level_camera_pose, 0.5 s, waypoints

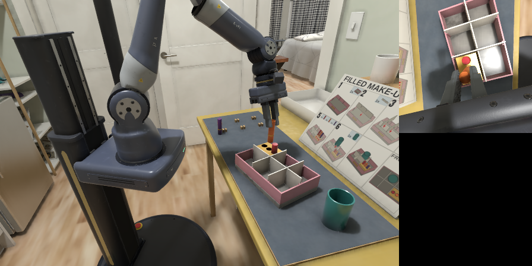R 213 321 632, 14 94 -30, -90 -1 -44, 17. Base. Camera 1278, -3 48 88, 100 7 0
R553580408514594470410499456017 B500500500

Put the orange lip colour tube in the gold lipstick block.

R553585408514594470410499456000
